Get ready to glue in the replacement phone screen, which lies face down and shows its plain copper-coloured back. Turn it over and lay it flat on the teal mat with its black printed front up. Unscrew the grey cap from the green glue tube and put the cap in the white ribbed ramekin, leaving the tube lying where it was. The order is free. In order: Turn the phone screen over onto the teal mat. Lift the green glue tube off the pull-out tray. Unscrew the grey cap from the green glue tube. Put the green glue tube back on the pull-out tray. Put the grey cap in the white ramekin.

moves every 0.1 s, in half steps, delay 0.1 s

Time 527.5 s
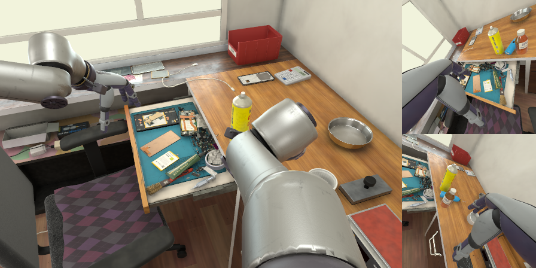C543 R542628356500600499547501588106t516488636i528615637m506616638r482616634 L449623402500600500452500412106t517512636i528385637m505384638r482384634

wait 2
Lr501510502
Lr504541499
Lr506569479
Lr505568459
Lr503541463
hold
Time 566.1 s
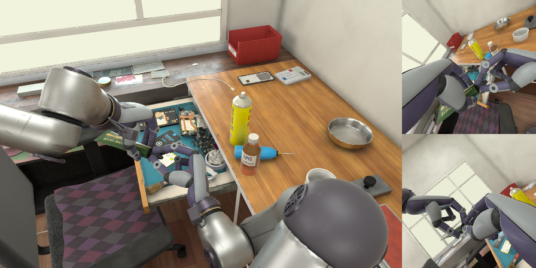C543 R477622362412502547540451578005t518543636i523562637m506565637r489528570 L469620366498600501453500412026t517469636i524427638m506426638r489472570

R502504501595498453500
R501502503595498453500
R501502503595498453500
R501504503589498456500
R501502503573498463500 Lt500472490i499520493m500517493
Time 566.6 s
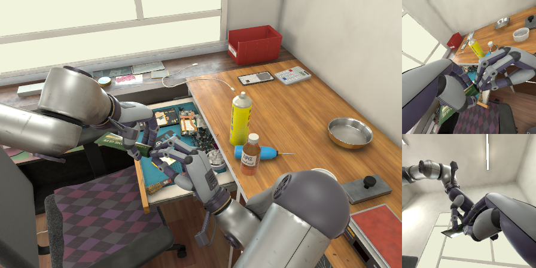C543 R477622362412500548503400506005t516543636i523562637m505567638r489528570 L469620367498600501454500411026t517469636i524427638m506426638r489472570

R502502501549498474500t499515494i500493497m500490496
R502500501525498487500t500501500i500499500m500499500
R500500500t501499500i500501500m500501500
Rt500499500i500501500
Rt500499499i500501499m500502499
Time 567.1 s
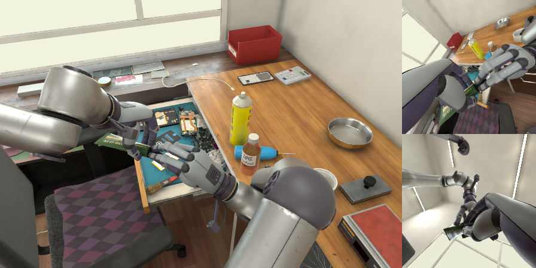C543 R477622362412500547487404475009t516541636i524564638m506568638r489528570 L469620366498600501453500411026t517469636i524427638m506426638r489472570

Rt499498499i500502499m500502499
Rt500493500i500504500m500505500r500500506
Rt500492501i500505500m500503500r500501510
R498500499490498505500t500492501i501507500m500503500r500501510
R498500499468498518500m500501500r500502510
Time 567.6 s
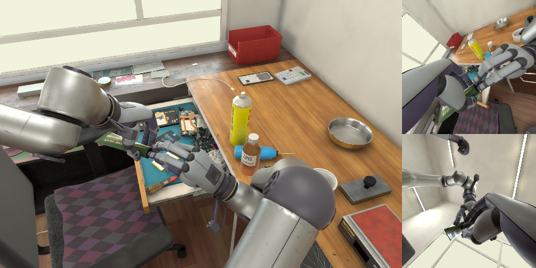C543 R477623363412500547487404476020t516535636i524569637m505573638r489528576 L469620366498600501453500412026t516469636i524428638m506426638r489472570

R499500497443498531500i500502500m500499500r500502508
R499498497422500541500m500499500r500502506
R499498497412500547500i500499501
R499498497407500548500
R501496498407500548500r500500501
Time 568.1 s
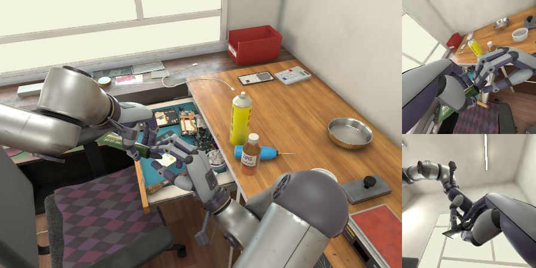C543 R477622362411500546517407532026t516530636i524573637m505573638r489531587 L469620366498600501453500412026t516470636i524428638m505426638r489472570

R501496498408500549500
R500498500408500549500
R500496500407500548500
R502496501410502545500
R500496500421502540500
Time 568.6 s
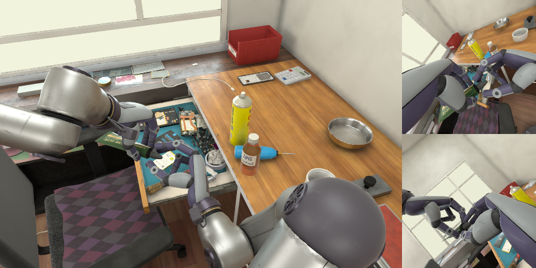C543 R477622362411499546545481587026t516530636i524573638m505573638r489531588 L469620366498600501453500412026t516470636i524428638m505426638r489472570

R500498500431500535500
R502498501439500530500
R503498502446500525500
R503498502453500523500
R502500504456502522500
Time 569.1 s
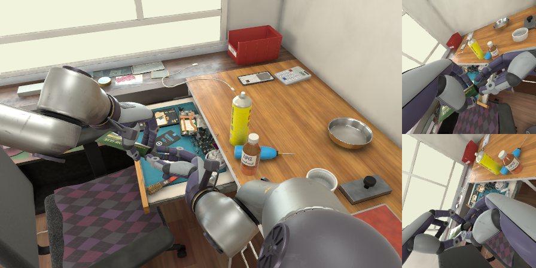C543 R477621362411499546539550577026t516530636i524573638m505573638r489531588 L469620366498600501453500412026t516470636i524428638m506426638r489472570

R501500503456502522500
R501498503455500524500
R501498503455500524500
R501500503453500523500
R499502502448500527500
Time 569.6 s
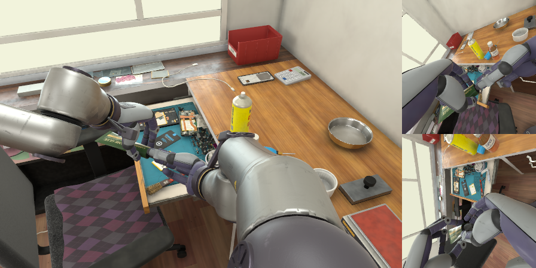C543 R477621363411499546522587545026t516530636i524573638m505573638r489531588 L469620366498600501453500412026t516470636i524428638m505426638r489472570

R500502500434500534500
R502504501421500540500
R501504503413500545500
R501504503408500549500
R502504501407500551500
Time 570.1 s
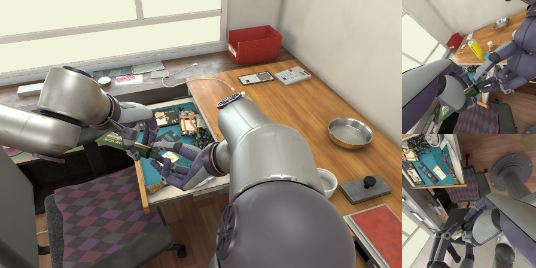C543 R477621363412500547492599485026t516530636i524573638m506573638r489531588 L469620366498600501453500412026t516470636i524428638m505426638r489472570

R500504500407500551500
R500504500407500551500
R500504500408500553500
R498502499408500553500
R498502499411500553500t501502500i500497500m500498500
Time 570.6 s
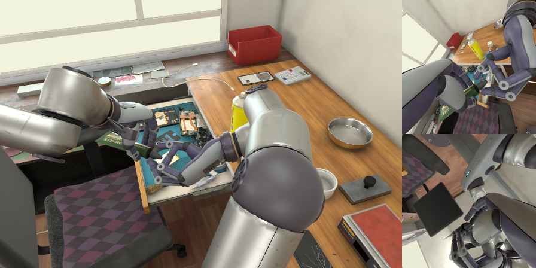C543 R478622363412502547457539419026t516530636i524573638m505573638r489531588 L469620366498600501453500412026t516470636i524428638m505426638r489472570

R500502500425500545500t501504499i500497499m500498499r500500499 Lt503471490i499518494m500517492
R502502501442500537500t501512497i499493498m500494498r500499496
R500500500467500522500t500503501i500495500m500496501r500500501
Rt500500501m500497501r500500501
Rt500498502i500498501m500503501
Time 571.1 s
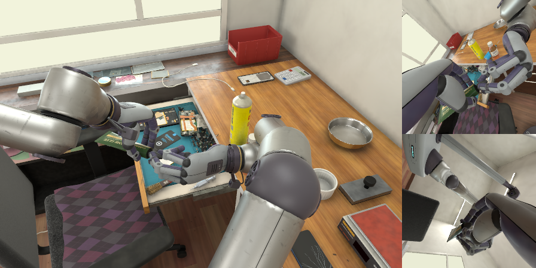C543 R478623363411501546456470416013t517538635i524567637m505568637r489530586 L469620366498600501453500412026t517470636i524428638m505427638r489472570

Rt500503500i500501500
Rt500504500
Rt500505500
Rt500504500
Rt500504500
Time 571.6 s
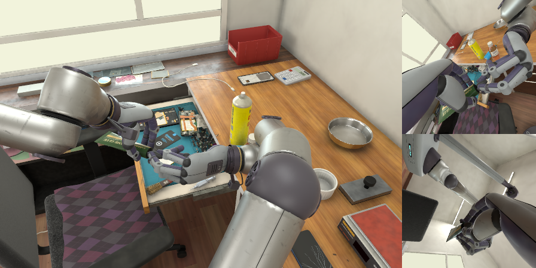C543 R478623363411500546456469416013t517540637i524568638m505571638r489530588 L469620366498600501453500412026t516470636i524428638m505427638r489472570

Rt500502499i500498499m500498499
Rt501511496i499493498m500494498r500499497
Rt501513495i499492498m500492497r500498495
Rm500494498
Rt501515494i499492497m500494497r500499495
